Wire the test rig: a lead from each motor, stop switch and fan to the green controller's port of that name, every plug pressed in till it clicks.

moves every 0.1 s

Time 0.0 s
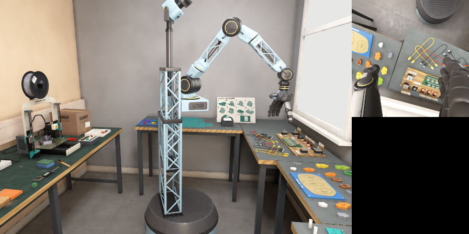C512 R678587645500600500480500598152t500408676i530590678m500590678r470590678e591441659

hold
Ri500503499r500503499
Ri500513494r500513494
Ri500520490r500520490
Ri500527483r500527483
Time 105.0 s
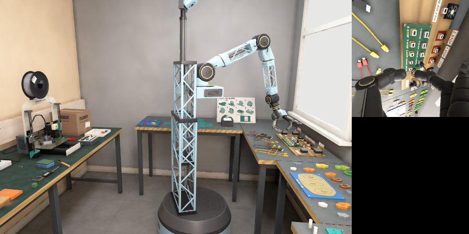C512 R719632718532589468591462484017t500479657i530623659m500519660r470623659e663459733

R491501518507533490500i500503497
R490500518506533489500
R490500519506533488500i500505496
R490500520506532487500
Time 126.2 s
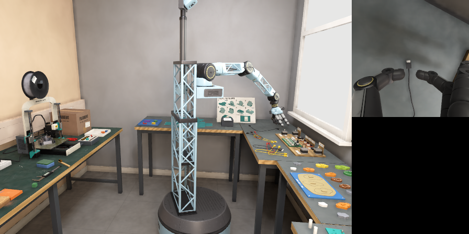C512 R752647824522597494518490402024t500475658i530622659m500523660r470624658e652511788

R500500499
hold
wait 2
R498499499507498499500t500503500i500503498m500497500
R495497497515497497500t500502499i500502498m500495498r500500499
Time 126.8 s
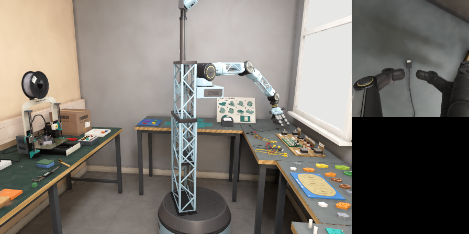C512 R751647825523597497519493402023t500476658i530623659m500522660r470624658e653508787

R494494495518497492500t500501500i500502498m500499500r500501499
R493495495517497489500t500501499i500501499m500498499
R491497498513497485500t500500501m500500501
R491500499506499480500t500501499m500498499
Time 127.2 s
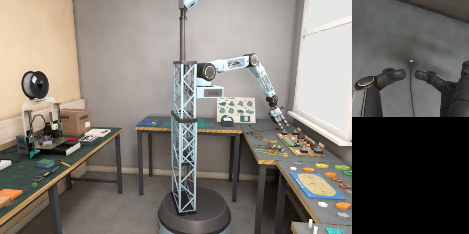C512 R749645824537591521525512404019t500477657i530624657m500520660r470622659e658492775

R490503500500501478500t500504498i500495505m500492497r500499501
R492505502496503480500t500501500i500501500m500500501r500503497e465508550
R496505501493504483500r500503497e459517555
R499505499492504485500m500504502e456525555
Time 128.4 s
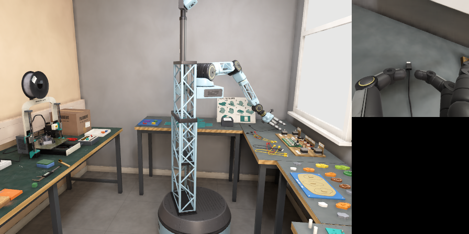C512 R746651824574567506519488403018t500478658i530624657m500519660r470625657e630509809

R510515503494497506500
R510517502495497505500
R506515501497499502500
R503508499
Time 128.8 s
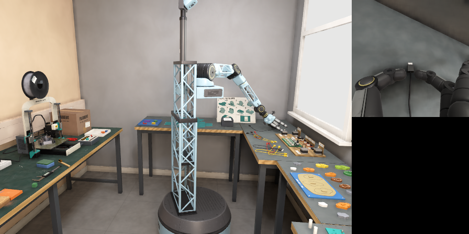C512 R750658824569572504523483404018t500478658i530624657m500519660r470625657e629519811

hold
R500501500t500499501
hold
Rt500501501m500498500
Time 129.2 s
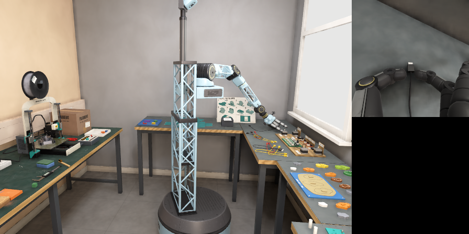C512 R750658824569572504523483404017t500479657i530624657m500519660r470625657e628520811

Rt500504501m500495500
Rt500504501m500495500
Rt500504501m500495500
Rt500504500m500495499
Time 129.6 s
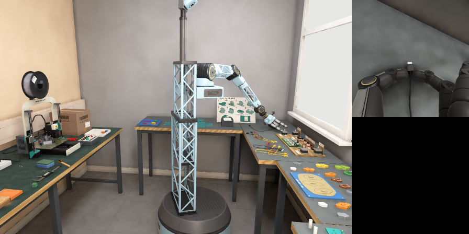C512 R750658825569572504523483404010t500483658i530624657m500515661r470625657e628520811

Rt500501499m500494497r500499501
Rt500508494i500497503m500483489r500494505
Rt500514490i500493506m500474481r500493506
Rt500517489i500490508m500471479r500492506
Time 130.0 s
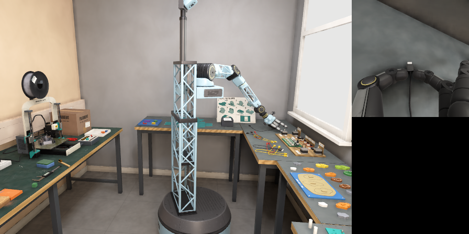C512 R750658825569572504523483404009t500482658i530620661m500515661r470619661e628520811

Rt500518489m500470479r500492506
Ri500492506r500492506
R500498500i500492505r500492505
R500494500i500492505r500492505
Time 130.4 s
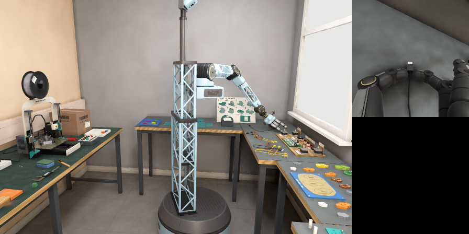C512 R750658824569572503523482404009t500482659i530609669m500514660r470610668e628519811

R500487500t500519487i500493504r500492505
R500483499t500517489i500492505m500476484r500492505
R500488499t500513491i500492505m500481489r500492505
Rt500510493i500492504m500486492r500491504
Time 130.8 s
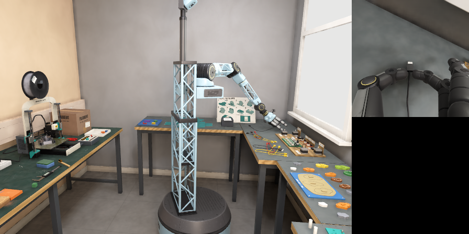C512 R750653824569572504523482404009t500482659i530600675m500514660r470600674e628514811

R500500500i500497501r500493503
hold
Ri500499500r500498501
hold
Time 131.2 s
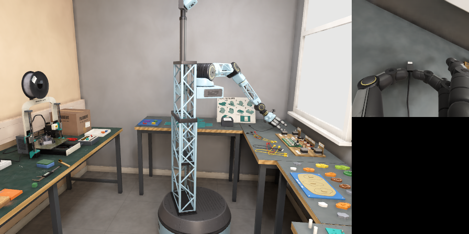C512 R750653824569572503523482404009t500482659i530597676m500514660r470595676e628514811

R498493497499497501500i500497501
R494480492497492503500e521460481
R489475485496487504500t500511493m500485492e528445470
R483480480495483505500t500513492m500482490r500501500e536445458
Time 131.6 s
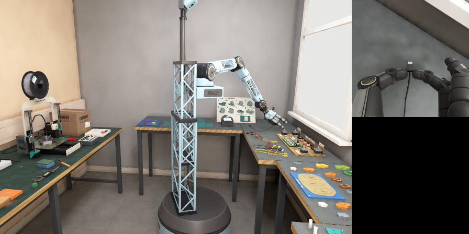C512 R746646820566575509537479409009t500482659i530594676m500514661r470594677e635500805

R480486479494481506500t500515490m500479487e539449449
R480488478494480506500t500517488m500475484e538457445
R479490477495478506500t500519487m500473482e536463441
R478491478495476506500t500520486m500472480
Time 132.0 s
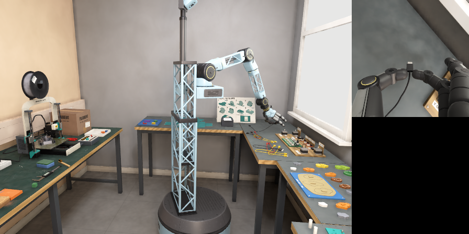C512 R737641811556581520563475427009t500482659i530594676m500514661r470595677e649482784

R479491477495474504500
R478491475495472503500m500472481
R477492474495472502500
R479492474496472501500
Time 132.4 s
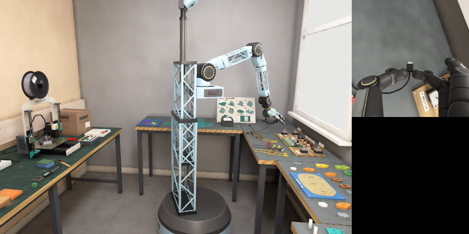C512 R728637802543584533587472459009t500482659i530594676m500514661r470595677e660472760

R479494474497471500500
R481495471497471498500
R481495468498471496500e515497430
R481495468498471495500
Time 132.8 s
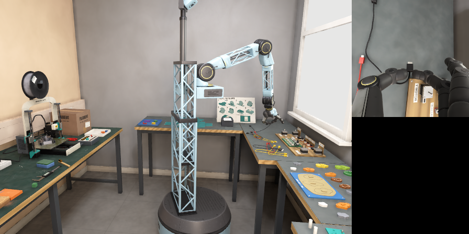C512 R719635790531584545594466500009t500482659i530594676m500514661r470595677e667468733

R481496466497471494500
R482498463497470493500
R483498458496469490500
R483499452495469488500
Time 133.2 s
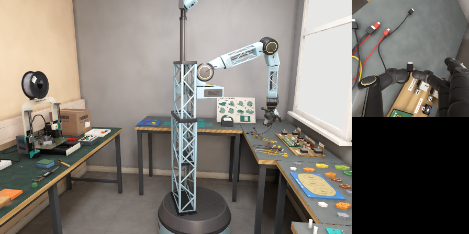C512 R712633774521583551579455541009t500482659i530594676m500514661r470595677e670468708

R483500449493469486500
R487501446491470485500
R505499450488473484500
R525498458485477483500
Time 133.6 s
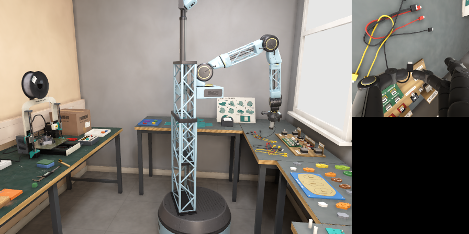C512 R711633752520586547542449575009t500482659i530594676m500514661r470595677e667464699

R539498478484482484500
R543499497484488487500
R543498507484491488500
R539498509485495489500
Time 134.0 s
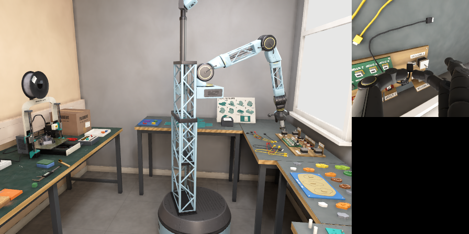C512 R729633750530590533518461591009t500482659i530594676m500514661r470595677e667462711

R536497510487497490500
R534498510487498490500e494505566
R534499509487499490500e493510566
R535500510487501490500e490515570
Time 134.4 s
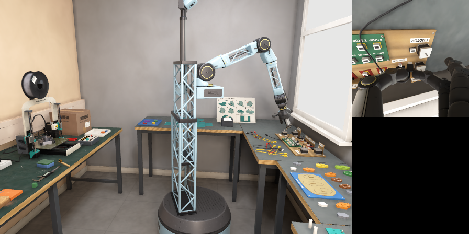C512 R744632753541589518510476597009t500482659i530594676m500514661r470595677e666465734

R538500511486502490500e488521573
R538502512486502490500e485527574
R538508512487502490500e484540575
R536517511487503489500e483554574
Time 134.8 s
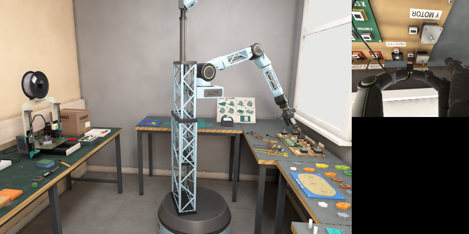C512 R760635757553585501510493599009t500482659i530594676m500514661r470595677e662476760

R528522510490503491500t500520487m500470479e485555560
R516527506494502494500e490549541
R505523503
R500511500
